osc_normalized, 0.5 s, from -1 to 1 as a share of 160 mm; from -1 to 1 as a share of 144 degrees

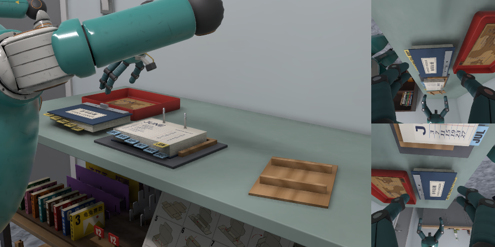R 475 19 152, -1 54 -84, -99 -11 -5, 95, tips 0 -56 145, 12 55 147, -12 55 147. L 468 299 150, 0 -54 -84, 100 -6 4, 95, tips 0 56 146, 12 -55 147, -12 -55 147. Base. Camera -375 -979 406, 72 63 -28, 66 -75 1

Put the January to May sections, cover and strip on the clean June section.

[0.008, 0.011, -0.377, 0.000, 0.000, 0.000, -0.51, 0.000, 0.000, 0.000, 0.000, 0.000, 0.000, 0.000, 0.000, 0.000, -0.018, 0.003, -0.366, 0.000, 0.000, 0.000, -0.50, 0.000, 0.000, 0.000, 0.000, 0.000, 0.000, 0.000, 0.000, 0.000, 0.000, 0.000, 0.000]
